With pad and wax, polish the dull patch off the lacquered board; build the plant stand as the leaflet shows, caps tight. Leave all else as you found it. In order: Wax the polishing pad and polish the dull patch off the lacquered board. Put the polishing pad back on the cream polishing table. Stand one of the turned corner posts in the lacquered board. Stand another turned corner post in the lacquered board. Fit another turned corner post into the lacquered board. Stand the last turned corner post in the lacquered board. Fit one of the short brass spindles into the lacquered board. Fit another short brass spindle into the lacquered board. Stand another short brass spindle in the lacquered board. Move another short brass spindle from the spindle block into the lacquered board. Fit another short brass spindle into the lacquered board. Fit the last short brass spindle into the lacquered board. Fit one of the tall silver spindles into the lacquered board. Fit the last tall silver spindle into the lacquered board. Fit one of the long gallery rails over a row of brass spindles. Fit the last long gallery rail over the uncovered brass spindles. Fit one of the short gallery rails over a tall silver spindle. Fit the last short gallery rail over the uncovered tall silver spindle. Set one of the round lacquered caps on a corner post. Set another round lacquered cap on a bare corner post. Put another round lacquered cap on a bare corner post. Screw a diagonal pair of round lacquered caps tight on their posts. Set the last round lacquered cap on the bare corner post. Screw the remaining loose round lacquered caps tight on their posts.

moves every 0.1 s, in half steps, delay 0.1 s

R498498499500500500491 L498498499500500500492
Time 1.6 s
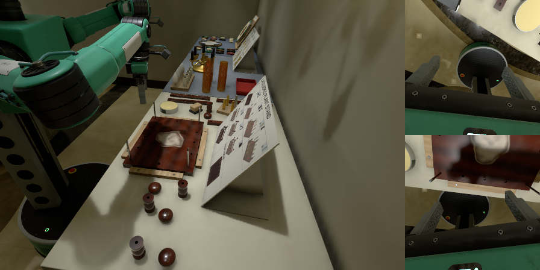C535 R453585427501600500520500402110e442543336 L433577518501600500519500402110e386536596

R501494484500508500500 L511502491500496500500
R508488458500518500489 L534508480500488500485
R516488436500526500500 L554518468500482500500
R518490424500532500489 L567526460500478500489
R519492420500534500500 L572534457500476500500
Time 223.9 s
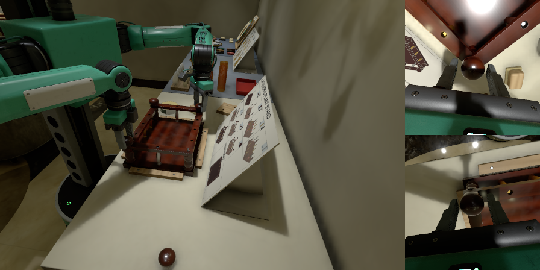C535 R448605382500600500500500600050e386547313 L506606447500600500441501580050e503551539

R497498501500390500500 L499498502500388500500
R499500502500388500500 L499500502500388500500e500496494
R500500500500390500500 L499498502500390500500
R498498499501388498500e503500503 L499498502500390500500
R497496501501388498500 L499498502500390500500
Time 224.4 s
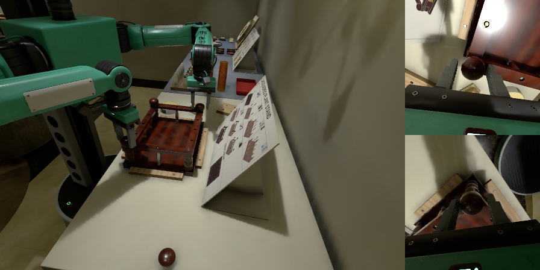C535 R448605382500600500414500551050e386549313 L506606447501600500401501489050e503550539

R499498502498390499500 L499498502500390500500
R500500500498390499500 L499498502499388502500e500500500
R500498500500390500500 L499498502499388502500
R499498502500390500500e502502501 L497498501500390500500e500492500
R499498502500390500500 L497498501500390500500
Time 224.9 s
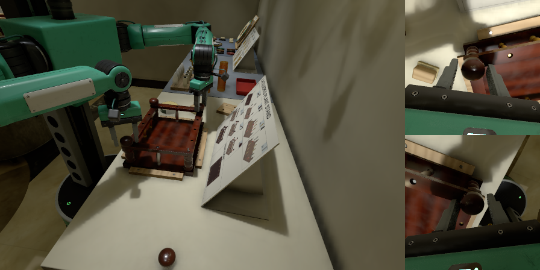C535 R448605382500600499413500451050e386550312 L506606447500600500460500408050e503549539

R499498502500388500500 L499498504500388500500
R499498502500390500500e504502501 L499498504500390500500e500498500
R499498502500390500500 L497498501500390500500
R499498504500388500500 L497498501500388500500e499490496
R499498504500390500500 L497500503500390500500
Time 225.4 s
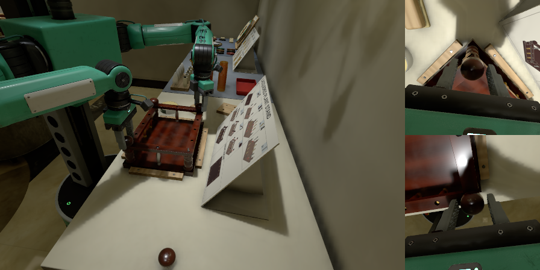C535 R448605382500600500499500400050e386550312 L506606447500600500559500419050e502547539

R499498502500396500500e501500498 L497498503500396500500
R497500501500436500500 L497498501500436500500
R497498501498478499500 L499498502500478500500
hold
R499498502500500500460 L499498502500500500460
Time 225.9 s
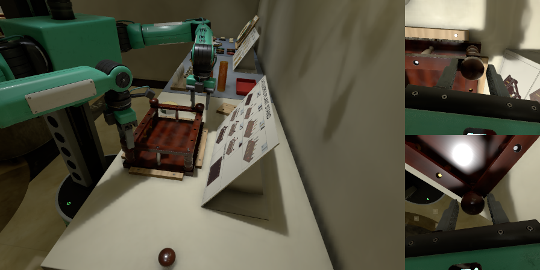C535 R448605382500600499564499423050e386550313 L506606447500600500597500477050e502546539

R499500502500500500460 L497498501500500500460
R497500501500500500461 L497498501500500500460
L498498499500502500490
R497500501500508500500 L498498499498508499490
R497500501500546500500 L498498499498546499490
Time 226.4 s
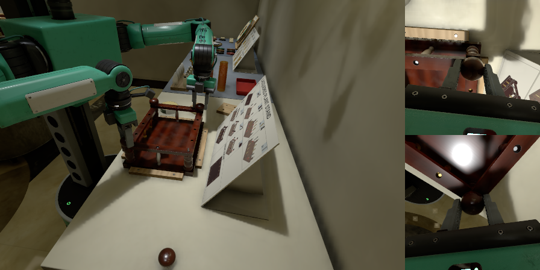C535 R448605382500600499564499423039e387550313 L506606447500600500597500476039e502546539

R497500501500588500500 L500498500500588500500
R497500501500608500500e500496500 L498498499500608500500e502508494
R497500501500610500500 L497498501500612500500
R497500501500610500500 L497498501500612500500e501504498
R497500501500612500500 L497498501498612499500
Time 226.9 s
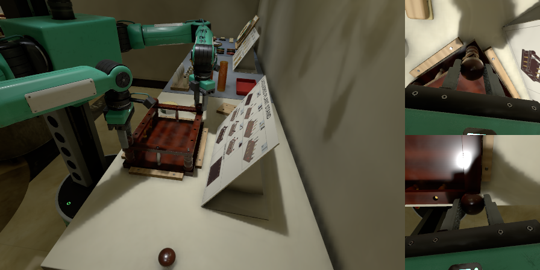C535 R448605382500600499494499400039e386550312 L506606447500600500555500416039e502548539

R496500501500612500500e498492499 L497498501498612499500
R496500501500610500500 L497498501500612500500
R495500502500612500500 L497498501500612500500e501502498
R495500502500612500500 L497498503500612500500
R497500503500610500500 L497498503500612500500
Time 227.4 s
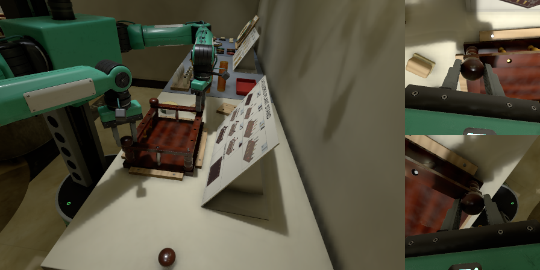C535 R448605382501600499411500455039e386549312 L506606447500600500455500411039e503549539

R497500503500610500500e502496501 L497498503500612500500e501504498
R497500503500612500500 L497498503500612500500
R497500503500612500500 L497498503500610500500
R497500503500612500500e502496501 L499498504500612500500e501506498
R497500503500610500500 L499498504500610500500
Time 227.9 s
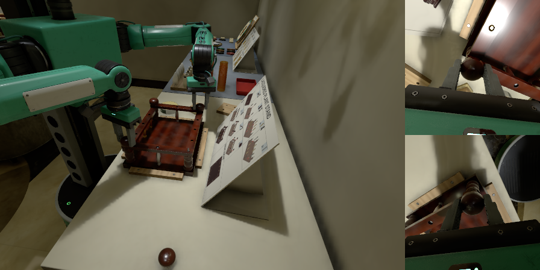C535 R448605382501600499417501555039e386548312 L506606446501600500400501494039e503550538

R499500504500610500500 L499500504500612500500
R499500504500610500500e504496501 L499500504500610500500e500504500
R499500504502612501500 L501500504500612500500
R499500504502610501500 L501500504500610500500
R499500504500610500500e504496501 L501500504500610500500e500504500
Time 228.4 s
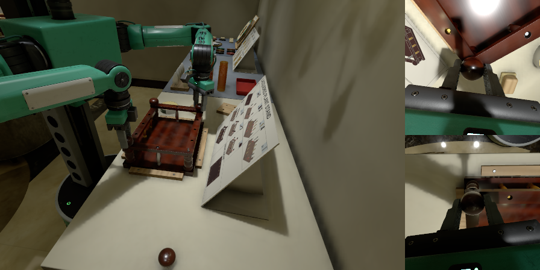C535 R448605382501600499505501600039e386547313 L506606447501600500445500584039e503551539

R499500504500612500500 L501500504500610500500
R501500503502612501500 L501500504500612500500
R501500503502610501500e502494501 L501500503500612500500e499502497
R499500502500610500500 L501500503498610499500
R499500502500612500500 L501498503498610499500
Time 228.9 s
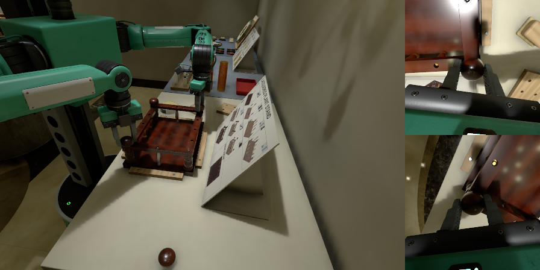C535 R448605382500600500589500546039e386546313 L506606447500600500545500589039e503552539

R499500502500612500500 L501498503500610500500e501506498
R499500502500604500500 L499498502500604500500
R499498502500564500500 L500498500500564500500
R499498502500522500500 L500498500500524500500
hold
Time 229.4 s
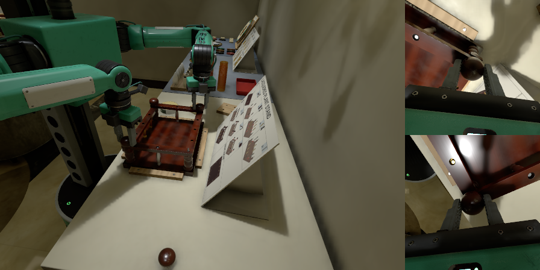C535 R448605382501600500591499458039e386545313 L506606447501600500598499521039e503553539

hold
R499498502500500500511 L498498499498498499511
hold
hold
hold
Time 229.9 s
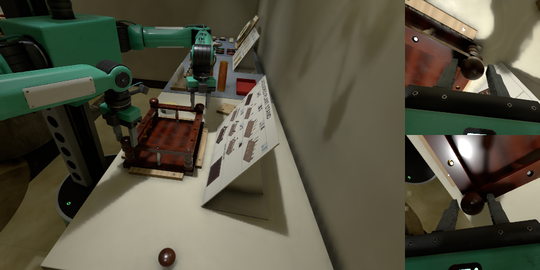C535 R448605382501600500590499457050e386545313 L506606447501600500598499519050e503553539

R497498501500492500500 L499498502500494500500
R497500501500456500500e502496501 L499498502499458502500e498494499
R497500501500418500500 L497500501499420502500
R497498501500400500500 L497498501500404500500
R497498501500396500500 L497498501500400500500
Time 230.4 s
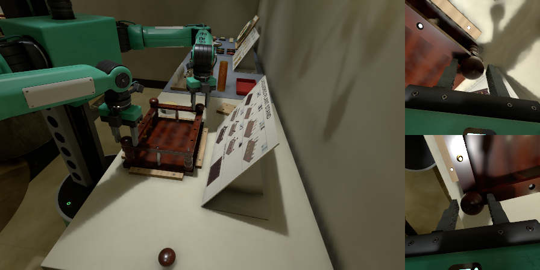C535 R448605382500600500599500488050e386545313 L506606447500600500588500548050e503553539

R499498502500396500500e504502501 L497500501500400500500e501494496
R499498502501396498500 L497500501502400501500
R497498501501396498500 L499498502500400500500
R496498501498396499500e501504498 L500496500500400500500
R497498501498396499500 L500498500500400500500
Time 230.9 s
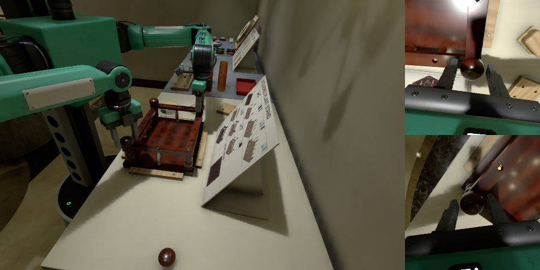C535 R448605382500600500565500576050e386547313 L506606447500600500512500599050e503552539

R499498502500396500500 L498498499500402500500e500492494
R499500502500396500500e501504498 L497500501500400500500
R497498501501396498500 L499498502500400500500
R497498501501396498500 L499498502500400500500
R497500501500396500500e502502501 L499498502502400501500
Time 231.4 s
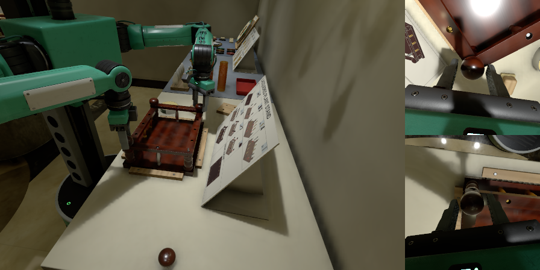C535 R448605382501600500473501596050e386547313 L506606447500600499427501568050e503550539

R500498500500396500500 L499498502502400501500
R500498500500396500500 L499498502500400500500
R497498501500396500500 L499498502500400500500e500496500
R499498502500396500500 L499500502500400500500
R499498502500394500500e503504499 L497498501500400500500
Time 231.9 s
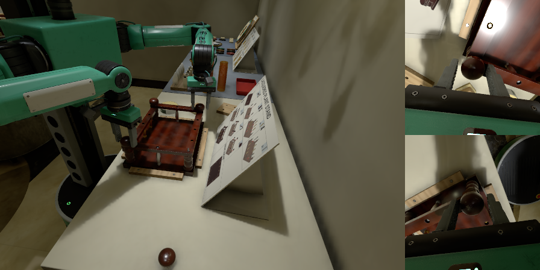C535 R448605382500600500405500531050e386549312 L506606447500600500402500481050e503550539

R499498502501402498500 L497498501500408500500
R497498501501440498500 L499498502500442500500
R497498501500478500500
hold
R499498502500500500460 L499498502498500499460
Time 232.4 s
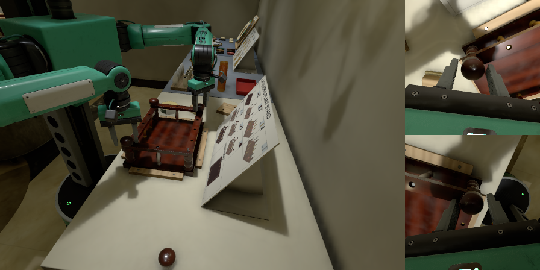C535 R448605382501600500406500465050e386550312 L506606447500600500432500426050e503549539

R499498502498500499460 L497498501498500499460
R497498501498502499461 L499498502500500500460
hold
R497498501500506500500 L499498502500506500500
R497500501500542500500e500494500 L499498502501540498500
